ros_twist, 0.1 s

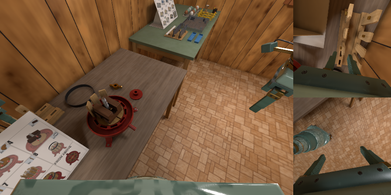R 365 -371 323, 1 1 -100, 70 -71 0, 110. L 345 583 176, 0 1 -100, 43 91 1, 34. Base. Camera 126 1 630, 61 1 -80, 1 -100 0

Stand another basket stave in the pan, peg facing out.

right_twist: {linear: {x: 0.000, y: 0.000, z: 0.000}, angular: {x: 0.00, y: 0.00, z: 0.00}}
right_gripper: {position: 0.110}
left_twist: {linear: {x: 0.004, y: 0.007, z: -0.018}, angular: {x: 0.02, y: 0.06, z: 0.13}}
left_gripper: {position: 0.034}
cmd_vel: {linear: {x: 0.000, y: 0.000}, angular: {z: 0.00}}
